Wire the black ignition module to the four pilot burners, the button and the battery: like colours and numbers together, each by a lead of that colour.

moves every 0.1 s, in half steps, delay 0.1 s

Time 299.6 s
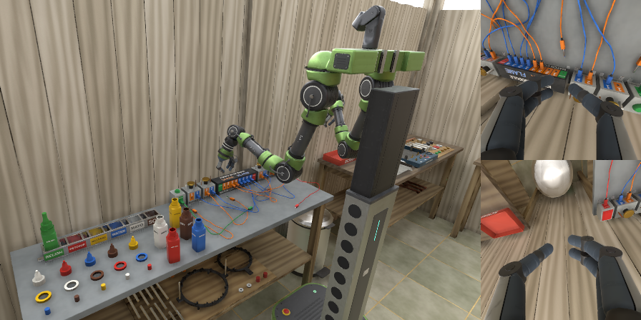C522 R652629744482590540412503453022t500479646i512519647m488519647e662641656 L487665632497593537425522438022t500520645i512481647m488481646e565642573

L463396409494482523500
L464396411494484523500
L464396411494484523500
L464398411494484523500
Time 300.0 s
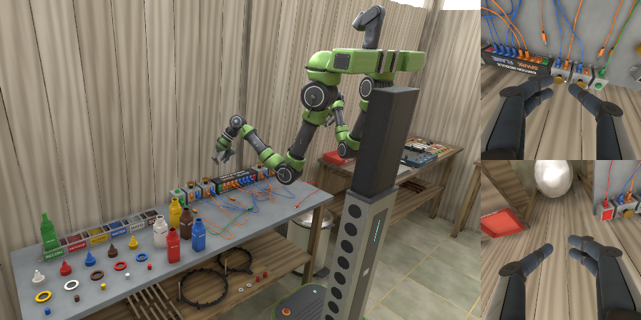C522 R652629744482590540412503453022t500479646i512519647m488519647e662641656 L480647616480592533429509430022t500520645i512481647m488481646e564642571

L464400411494484523500
L469410421494486521500
L473422432495490516500
L482444452496492512500
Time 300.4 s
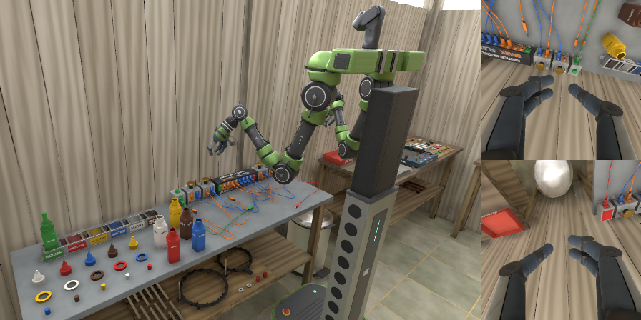C522 R652629744482590540412503453022t500479646i512519647m488519647e662641656 L474633604468590528434500425022t500520645i512481647m488481646e559641571

L490464468
L495484483
hold
hold
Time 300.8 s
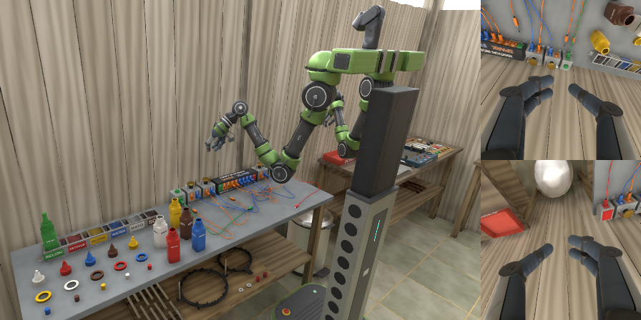C522 R652629744482590540412503453022t500479646i512519647m488519647e662641656 L473628600465590526436497423022t500520645i512481647m488481646e557641572

hold
hold
hold
L503500500
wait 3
B500499500
B501492500
